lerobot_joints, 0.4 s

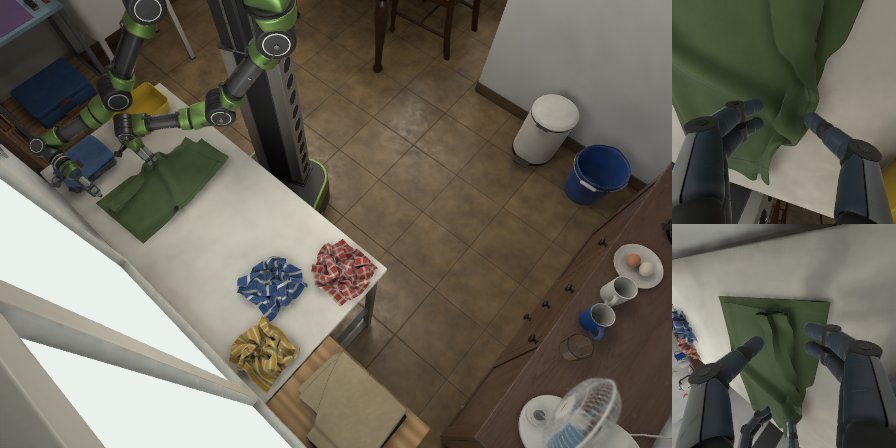R joints 43 32 45 68 -111 70, 546 -423 319, 17 55 -82, -24 -78 -58, 44, tips 0 -31 146, 12 30 147, -12 31 147. L joints -62 33 58 20 -71 132, 348 -314 313, 6 20 -98, -27 -94 -21, 45, tips 0 31 145, 12 -31 146, -12 -30 146. Torso joints 707. Base. Camera 1007 776 1827, -38 -17 -91, -34 94 -3
{"right_j1.pos": 42.7, "right_j2.pos": 32.3, "right_j3.pos": 45.0, "right_j4.pos": 68.5, "right_j5.pos": -110.5, "right_j6.pos": 69.8, "right_grip.pos": 35, "right_thumb_x.pos": 0.0, "right_thumb_y.pos": -31.1, "right_thumb_z.pos": 145.9, "right_index_x.pos": 11.5, "right_index_y.pos": 30.0, "right_index_z.pos": 146.9, "right_middle_x.pos": -11.5, "right_middle_y.pos": 30.7, "right_middle_z.pos": 147.0, "left_j1.pos": -62.0, "left_j2.pos": 32.7, "left_j3.pos": 58.5, "left_j4.pos": 20.1, "left_j5.pos": -71.1, "left_j6.pos": 132.5, "left_grip.pos": 36, "left_thumb_x.pos": 0.0, "left_thumb_y.pos": 31.5, "left_thumb_z.pos": 145.2, "left_index_x.pos": 11.5, "left_index_y.pos": -30.8, "left_index_z.pos": 146.4, "left_middle_x.pos": -11.5, "left_middle_y.pos": -30.3, "left_middle_z.pos": 146.4, "t1.pos": 706.8, "forward.pos": 0.0, "left.pos": 0.0, "turn_left.pos": 0.0}

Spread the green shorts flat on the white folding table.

{"right_j1.pos": 42.7, "right_j2.pos": 32.3, "right_j3.pos": 45.0, "right_j4.pos": 68.5, "right_j5.pos": -110.5, "right_j6.pos": 69.8, "right_grip.pos": 35, "right_thumb_x.pos": 0.0, "right_thumb_y.pos": -31.2, "right_thumb_z.pos": 145.9, "right_index_x.pos": 11.5, "right_index_y.pos": 30.0, "right_index_z.pos": 146.8, "right_middle_x.pos": -11.5, "right_middle_y.pos": 30.9, "right_middle_z.pos": 147.0, "left_j1.pos": -60.4, "left_j2.pos": 21.6, "left_j3.pos": 81.2, "left_j4.pos": 23.6, "left_j5.pos": -79.1, "left_j6.pos": 134.5, "left_grip.pos": 39, "left_thumb_x.pos": 0.0, "left_thumb_y.pos": 32.8, "left_thumb_z.pos": 145.2, "left_index_x.pos": 11.5, "left_index_y.pos": -33.3, "left_index_z.pos": 146.4, "left_middle_x.pos": -11.5, "left_middle_y.pos": -33.2, "left_middle_z.pos": 146.4, "t1.pos": 706.8, "forward.pos": -0.1, "left.pos": 0.0, "turn_left.pos": 0.0}
